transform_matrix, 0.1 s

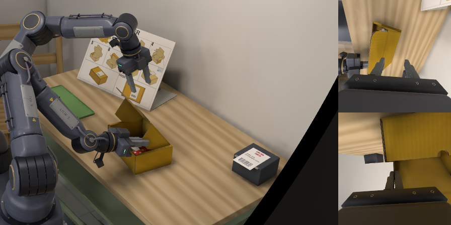R 498 -129 120, 95 -14 -27, 15 99 2, 2. L 558 -13 271, 24 -10 -97, 97 6 24, 55. Base. Camera -441 -1342 1161, 56 65 -51, 78 -62 7
right matrix: -0.267 0.148 0.952 0.498 0.056 0.989 -0.138 -0.129 -0.962 0.017 -0.272 0.120; gripper: 0.002
left matrix: -0.037 0.970 0.241 0.558 0.993 0.062 -0.099 -0.013 -0.111 0.236 -0.965 0.271; gripper: 0.055
base: 0.000 0.000 0.000

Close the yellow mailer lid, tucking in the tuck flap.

right matrix: -0.273 0.148 0.950 0.499 0.060 0.989 -0.137 -0.128 -0.960 0.019 -0.279 0.118; gripper: 0.000
left matrix: 0.078 0.978 0.193 0.551 0.997 -0.071 -0.040 -0.044 -0.026 0.195 -0.980 0.269
